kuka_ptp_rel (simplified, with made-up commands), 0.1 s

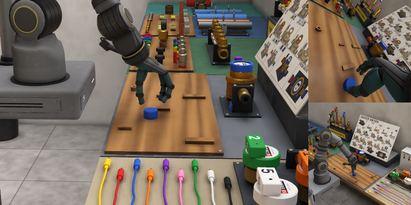R joints 13 8 -24 140 66 38 -123, 350 -99 874, -3 -2 -100, 86 50 -4, 42, tips 13 12 105, 20 67 105, 6 67 105. Torso joints 531. Base. Camera 389 -1261 1264, -3 95 -32, 100 3 0

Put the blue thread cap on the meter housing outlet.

PTP_REL {A1 0.08, A2 0.33, A3 -0.07, A4 -0.14, A5 0.22, A6 0.15, A7 -0.33}
GRIP(42.7)
